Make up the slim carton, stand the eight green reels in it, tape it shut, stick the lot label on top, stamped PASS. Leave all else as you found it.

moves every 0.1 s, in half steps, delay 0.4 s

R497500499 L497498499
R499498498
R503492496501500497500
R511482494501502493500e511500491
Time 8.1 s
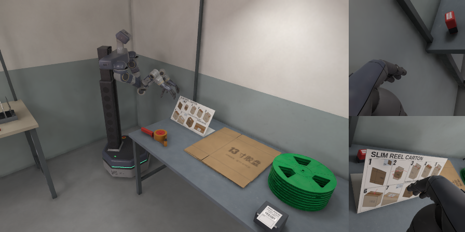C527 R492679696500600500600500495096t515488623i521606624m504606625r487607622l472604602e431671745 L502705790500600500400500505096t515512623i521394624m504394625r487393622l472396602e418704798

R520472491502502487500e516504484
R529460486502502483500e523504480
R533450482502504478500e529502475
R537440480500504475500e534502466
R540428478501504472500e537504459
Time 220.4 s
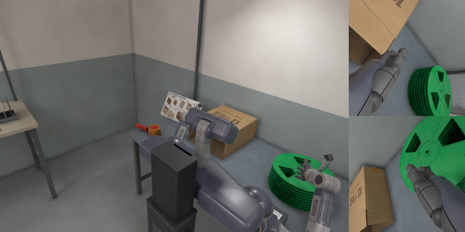C527 R651667465445514582574554540028t555604574i527643597m504650606r482645597l461621588e636701361 L580666536582513444459445427028t555396574i527357596m504350606r482355597l460377585e498713516

hold
hold
R511498499 L511504496
R528498496498502501500 L529508491498498501500
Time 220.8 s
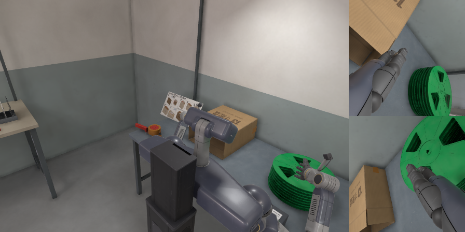C527 R651667465445514582574554540028t555604574i527643597m504650606r482645597l461620588e636701361 L580666536582513444459445427028t555396574i527357596m504350606r482355597l460377585e498713516

R558500493497504504500 L558518484496498505500
R586500489497506506500 L581526481494496506500
R603498489495508507500 L595530477494496506500
R610498488495508507500 L601532476494496506500
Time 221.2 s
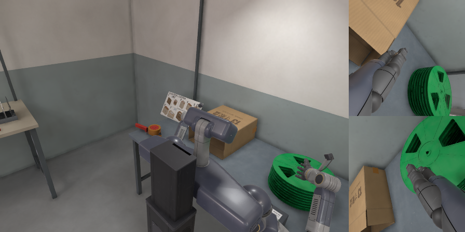C527 R654667465445514583574555540028t555604574i527643597m504650606r482645597l461620588e636701362 L583667535582513444459445427028t555396574i527357596m504350606r482355597l460377585e499713515

R610498488495508507500e528450519 L601532476492494507500
R612498488492508507500e529442523 L601532476492494507500
R612498488492510507500e530438534 L601532476494494506500
R611500489495510507500e527436540 L601532476494494506500
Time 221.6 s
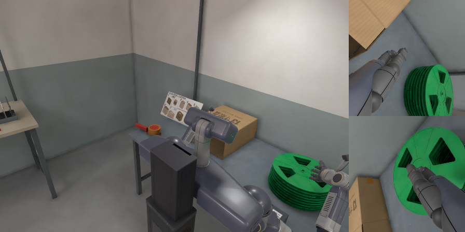C527 R676667463449514585572560534028t555604574i527643597m504650606r482645597l461621588e641694365 L603674530583514445463440429028t555396574i527357596m504350606r482355597l460377585e509713515

R603506489495510507500m500499500 L599532477492494507500
R591514491495510507500m500503496 L598530478492494507500e556476499
R565542494495510507500m500504495 L598530478494494506500e557474496
R537572496492510507500 L598532478494494506500e563472490
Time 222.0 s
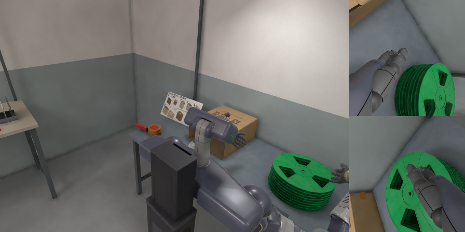C527 R701667460453515587571565527028t555604574i527643597m504650606r482645597l461621588e647680371 L626681525584515448469435431028t555396574i527357596m504350606r482355597l460377585e521711515

R517594498492508507500 L595532477492494507500e566472487
R504596498495508507500 L588526481493494504500e565470485
R497576499496506505500m500499500 L564518488495496503500
R495546498496504502500m500503496 L539510492
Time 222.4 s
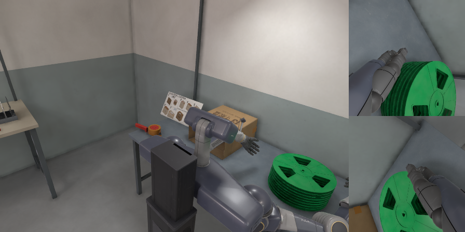C527 R716676459457516589568571520028t556604574i527643597m504650606r482645597l461621588e649673379 L648689520585517450475430434028t555396574i527357596m504350606r482355597l460377585e534705514

R494520501 L515504499498498501500
R496504500 L503500501
Rl500499501
Rl499502497
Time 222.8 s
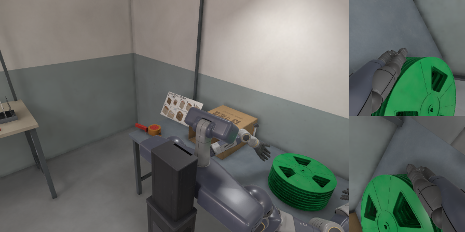C527 R717693459460517590566574515027t555604574i527643597m504648608r482645597l461621588e648682379 L664694516585517451478426436028t555396574i527357596m504350606r482355597l460377585e545700511

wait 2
R496496500 L496498500
R495494503 L495496503m500501500
Rl500502497 Lm500497496
Lm500496495
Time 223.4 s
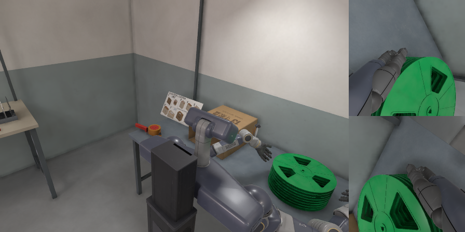C527 R717694459460518590566574515028t555604574i527643597m504650606r482645597l460620588e648682379 L665694517586517451479426436028t555396574i527357596m504350606r482355597l460377585e545700511

L497500499
hold
R496504500 L499504498
R494514501 L498514496
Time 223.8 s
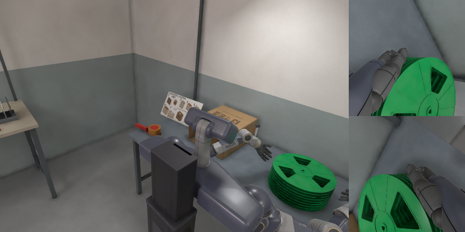C527 R717694459460518590566574515028t555604574i527643597m504650606r482645597l461620588e648682379 L664694517586517451479426436027t555396574i527357596m504351607r482355597l460377585e545700511

R493530504 L502532495m500501500
R490552508 L505552493m500497496
R486568512 L506568490
R484572513 L507572487
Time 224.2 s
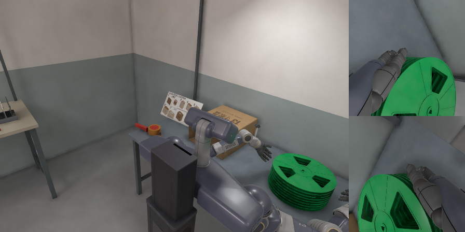C527 R717695459460518590566574515028t555604574i527643597m504650606r482645597l461620588e647683379 L664695517586518451479426436028t555396574i527357596m504350606r482355597l460377585e545701510

R483564514 L510566485e499518485
R481552515 L514554483e502510487
R480538518 L513538482
R480520518 L513520482
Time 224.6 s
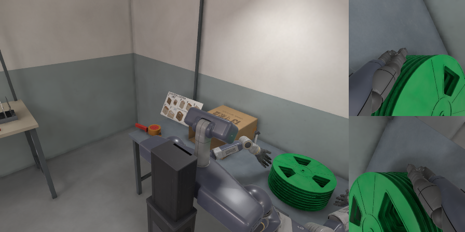C527 R715707461460518590566574515028t555604574i527643597m504650606r482645597l461620588e646689379 L666707515586518451479426436028t555396574i527357596m504350607r482355597l460377585e544705508

R482506517e497506499 L512506484
R483502514m500503496 L511502483m500498496
R484500516m500498502r500500501 L511502483
R485500515m499500499l499502497 L510500485m499500499
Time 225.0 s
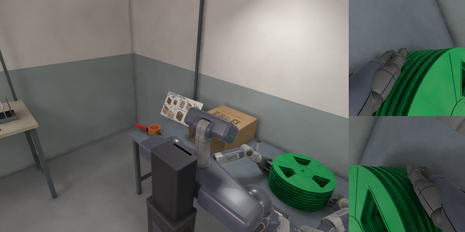C527 R711718465460518590566574515028t555604574i527643597m504651605r482645597l461621588e642696380 L670718511586518451479426436028t555396574i527357596m505349605r483355598l460377585e545708504

R486500512m498497503l499502497 L508500486m498501500r497501501
Rm498496503r499500500l499502497 Lm498502500
Rm498499499l499502497 Lm498504503r497502503
Rm498496503l499502496 Lm498503502
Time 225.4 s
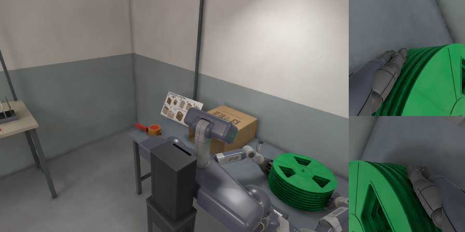C527 R710718467462519590567573513030t555604574i527643597m506654601r483645597l461621587e642697379 L671718509586519453480427434030t555396574i527357596m506345600r484354596l460377585e546708503

Rm497499499r498499500l500502496 Lm498504503r496503504l500501501
R487500509m497496502r498499501l500501496 L500502491m498506505r496504504
R482500512m497499498r498498502 L494502494i500500501m498507506
R473500513m498498499l500499499 L485502494m498504505r495504504
